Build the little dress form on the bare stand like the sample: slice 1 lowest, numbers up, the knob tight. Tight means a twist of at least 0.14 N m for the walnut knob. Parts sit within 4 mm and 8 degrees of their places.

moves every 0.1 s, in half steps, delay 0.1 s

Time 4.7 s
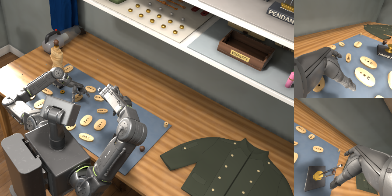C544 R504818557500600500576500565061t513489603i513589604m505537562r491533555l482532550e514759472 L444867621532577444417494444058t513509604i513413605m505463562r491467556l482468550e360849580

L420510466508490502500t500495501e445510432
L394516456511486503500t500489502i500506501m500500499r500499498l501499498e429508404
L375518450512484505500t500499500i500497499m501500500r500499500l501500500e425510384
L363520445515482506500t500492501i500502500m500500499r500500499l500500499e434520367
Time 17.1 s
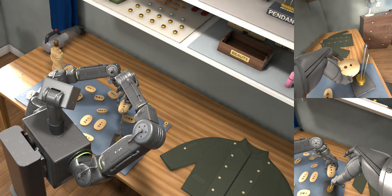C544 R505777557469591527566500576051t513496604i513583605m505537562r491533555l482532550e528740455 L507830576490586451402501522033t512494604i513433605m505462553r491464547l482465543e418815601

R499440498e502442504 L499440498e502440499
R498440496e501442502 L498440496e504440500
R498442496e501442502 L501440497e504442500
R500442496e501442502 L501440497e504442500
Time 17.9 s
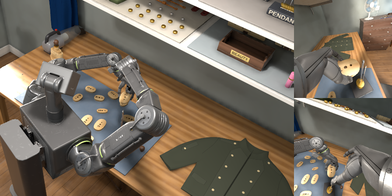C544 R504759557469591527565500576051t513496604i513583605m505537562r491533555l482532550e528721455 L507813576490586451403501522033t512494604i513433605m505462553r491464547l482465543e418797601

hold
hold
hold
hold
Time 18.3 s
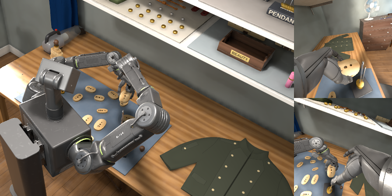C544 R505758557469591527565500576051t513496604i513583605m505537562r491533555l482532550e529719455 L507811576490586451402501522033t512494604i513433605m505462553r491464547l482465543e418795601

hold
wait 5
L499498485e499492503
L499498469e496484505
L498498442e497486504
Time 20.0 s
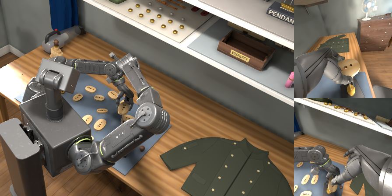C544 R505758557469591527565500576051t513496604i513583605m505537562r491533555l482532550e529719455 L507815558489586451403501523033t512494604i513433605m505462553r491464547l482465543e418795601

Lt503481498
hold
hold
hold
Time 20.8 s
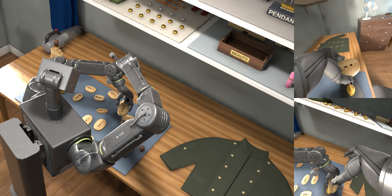C544 R505757557469591527565500576051t513496604i513583605m505537562r491533555l482532550e529719455 L507816558489586451403500522033t514494604i513433605m505462553r491464547l482465543e418795601

L499514498
L499514498
L499514498
L499514498
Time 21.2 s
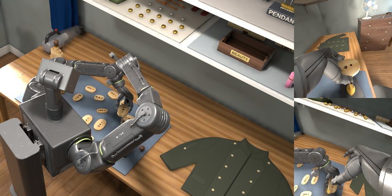C544 R505757557469591527565500576051t513496604i513583605m505537562r491533555l482532550e529719455 L507818558489586451403500522033t513493604i513433605m505462553r491464547l482465543e417796600

L499514498
L499512498
hold
hold
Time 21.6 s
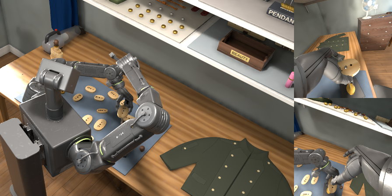C544 R505757557469591527565500576051t513496604i513583605m505537562r491533555l482532550e529719455 L507820558489586451403500522033t513493604i513433605m505462553r491464547l482465543e417797600

hold
L500498496
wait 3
L498508496502500499500
L496518497
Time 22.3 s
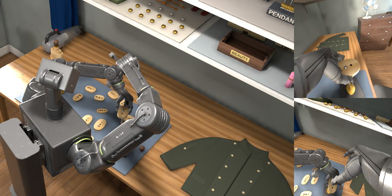C544 R505757557469591527565500576051t513496604i513583605m505537562r491533555l482532550e529719455 L507821558489586451403500522033t513494604i513433605m505462553r491464547l482465543e417797600

L496528497501500497500
L499534498
L499538498
L499540498
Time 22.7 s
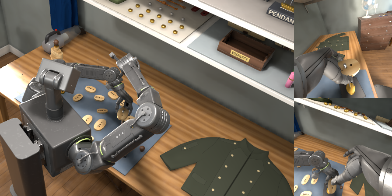C544 R505757557469591527565500576051t513496604i513583605m505537562r491533555l482532550e529719455 L506824558490587451403501522033t513493604i513433605m505462553r491464547l482465543e416799600

L499548498
L499558498
L498578496
L498594496
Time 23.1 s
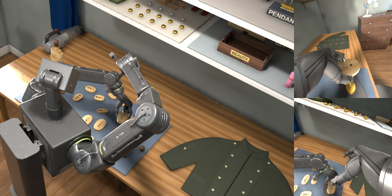C544 R505757557469591527566500576051t513496604i513583605m505537562r491533555l482532550e529719455 L507832558490587451403501522033t513493604i513433605m505462553r491464547l482465543e416802598

L499610498
L499616498t500481498e503542480
L499620498
L499616498
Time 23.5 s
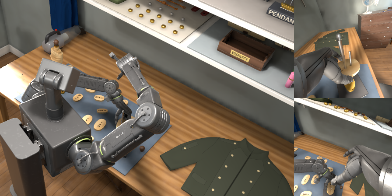C544 R505757557469591527566500576051t513496604i513583605m505537562r491533555l482532550e529719455 L507847558490586451403501523033t513493604i513433605m505462553r491464547l482465543e415809596

L499608498
L499596498
L497580499
L499564498
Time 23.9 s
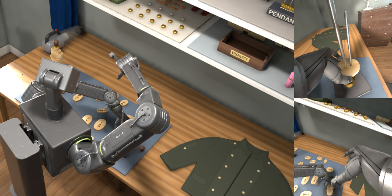C544 R505757557469591527566500576051t513496604i513583605m505537562r491533555l482532550e529719455 L507865558490586451403501523033t512493604i513433605m505462553r491464547l482465543e416815592

L498546496
L498532496t500485499i501514498
L499518498t500495500i500505500
L499510498t500501500i500499500
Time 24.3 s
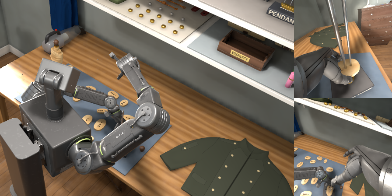C544 R505757557469591527566500576051t513496604i513583605m505537562r491533555l482532550e529719455 L506874558490586451403501523033t512494604i513432605m505462553r491464547l482465543e417819589

Lt500501500i500499500
Lt500502500i500498500
Lt500502500i500498500
Lt500505500i500493500m500500501r500501501l500501501
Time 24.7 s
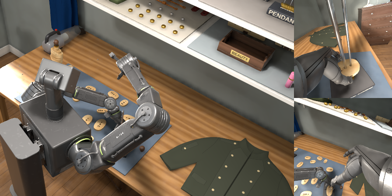C544 R505757557469591527565500576051t513496604i513583605m505537562r491533555l482532550e529719455 L507875558490587451403501522037t512496604i513430605m505462553r491464547l482465543e417820589

Lt501503500m500501505r500502503l500500502
Lt501501500m500502506r500501505l500501503
Lm500501506l501502505
Lt500499500m500500505r500500502
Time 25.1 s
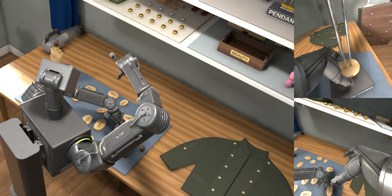C544 R505757557469591527565500576051t513496604i513583605m505537562r491533555l482532550e529719455 L506875558490587451403501522043t512499604i513424605m505463557r491466550l481465545e417820589

Lr500500502l500500502
Ll500500501
Lm500500501r500500502l500500501
Ll501501502
Lr500500502
hold
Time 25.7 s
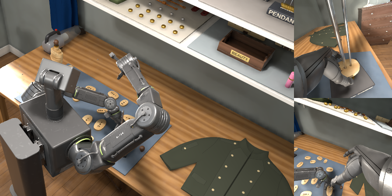C544 R505757557469591527565500576051t513496604i513583605m505537562r491533555l482532550e529719455 L506875558490587451403501522042t512498604i513423605m505464562r491466555l482467550e417820589

L498498501t500503500i500497500
L502490512t500507500i500493500
L504482528
L501468547500494500500
L493460563500486500500
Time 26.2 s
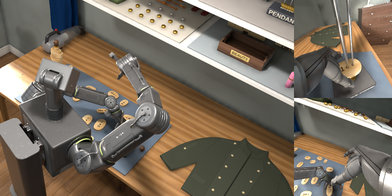C544 R505757557469591527565500576051t513496604i513583605m505537562r491533555l482532550e529719455 L507874560490587451403501522052t512505604i513417605m505464562r491466555l482468550e417819589

L471462564502474499500
L448468556500462500500e420464525
L427480542501454502500
L418488529500450500500
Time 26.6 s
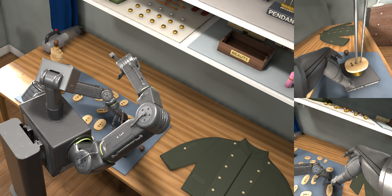C544 R505758557469591527565500576051t513496604i513583605m505537562r491533555l482532550e529719455 L503868570497587451400501508052t512505604i513416605m505464562r491466555l482468550e411816592

L418494520500450500500
L418498513500450500500
L422500511500450500500
L424500507498450501500
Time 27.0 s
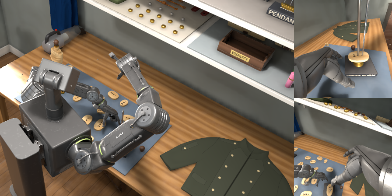C544 R504757557469591527565500576051t513496604i513583605m505537562r491533555l482532550e529719455 L491868574510587452402501481052t512505604i513416605m505464562r491466555l482468550e394809594

L426500506497450499500
L428500505497450499500
L430502506499448498500
L432502505499448498500
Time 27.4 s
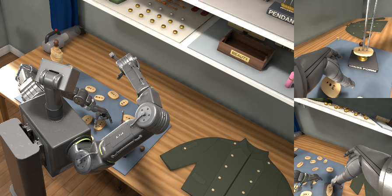C544 R504757557469591527565500576051t513496604i513583605m505537562r491533555l482532550e529719455 L479868576522587456411500455052t512505604i513416605m505464562r491466555l482468550e380805592

L435502506500448500500
L435502506500448500500
L436502508500448500500
L436502508502448499500
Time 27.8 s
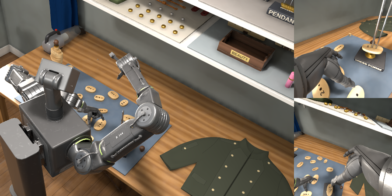C544 R504757557469591527565500576051t513496604i513583605m505537562r491533555l482532550e529719455 L469869578534587464426500432052t512505604i513416605m505464562r491466555l482468550e369803587

L438502507502448499500
L438502507502448499500
L439504506500448500500
L438504507500448500500
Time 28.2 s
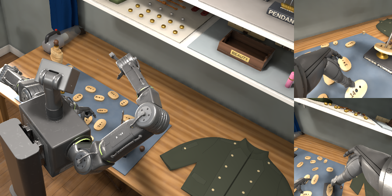C544 R504757557469591527565500576051t513496604i513583605m505537562r491533555l482532550e529719455 L460869580543587474447501415052t512505604i513416605m505464562r491466555l482468550e362801583

L439504506500448500500
L438504507500448500500
L438504507502448499500
L438504507500448500500e485498485
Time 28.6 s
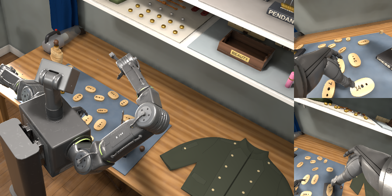C544 R505757557469591527565500576051t513496604i513583605m505537562r491533555l482532550e529719455 L451870581548587486472500404052t512505604i513416605m505464562r491466555l482468550e358799580

L437504505501448502500e487502484
L438504507501446502500e490506485
L437504505501446502500e486512478
L437506505501446502500e480520468
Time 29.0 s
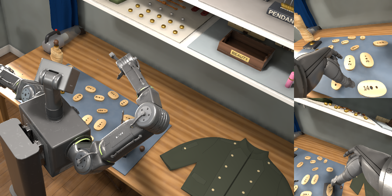C544 R504757557469591527565500576051t513496604i513583605m505537562r491533555l482532550e529719455 L441870583550586500500501400052t512505604i513416605m505464562r491466555l482468550e356798578

L437506505500448500500e475526454
L435506506500448500500e468530442
L433506507501448502500e466534434
L433508507499446503500e464540422
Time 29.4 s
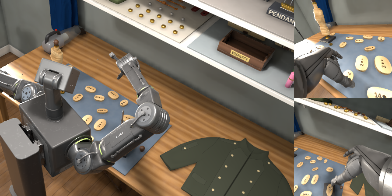C544 R504758557469591527565500576051t513496604i513583605m505537562r491533555l482532550e529719455 L432871585549586514527500404052t512505604i513416605m505464562r491466555l482468550e352800572

L434508509499446503500e462550398
L433508507498446501500e463562365
L430508509501446502500e468568342
L425510509501446502500e483568331
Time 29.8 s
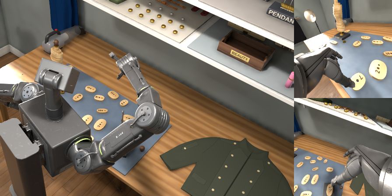C544 R505758557469591526565500576051t513496604i513583605m505537562r491533555l482532550e529719455 L422872587543586526552500415052t512505604i513416605m505464562r491466555l482468550e346807559

L422510508501446502500e500566334
L421512509500448500500e515560344
L419514510498448501500e526554360
L420516512498450501500e537550380
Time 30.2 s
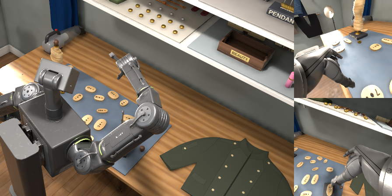C544 R504758557469591526565500576051t513496604i513583605m505537562r491533555l482532550e529719456 L410873590534586537574500432052t512505604i513416605m505464562r491466555l482468550e344816534

L427518513500454500500e544548401
L438522511500462500500e546544418
L454528512500474500500e545540437
L469530510e542534452
